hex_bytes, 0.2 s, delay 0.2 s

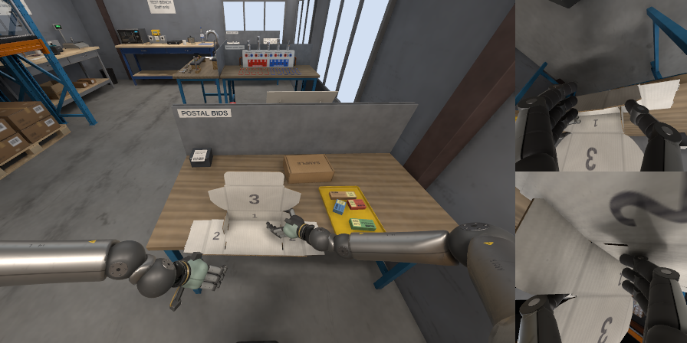R 86 698 469, -55 49 68, -55 40 -74, 69, tips 0 -47 145, 23 35 146, 0 39 146, -23 40 146. L -161 651 244, 27 87 41, -87 5 49, 72, tips 0 46 145, 23 -43 146, 0 -44 146, -23 -43 147. Base. Camera 745, 0 66 75, 100 0 0

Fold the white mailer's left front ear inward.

80080080080080080077C80080080080080080080080080080080080080881F8B77C47BD74F6D98008008008007F47FE8007F47FF8007EA7FE800800800
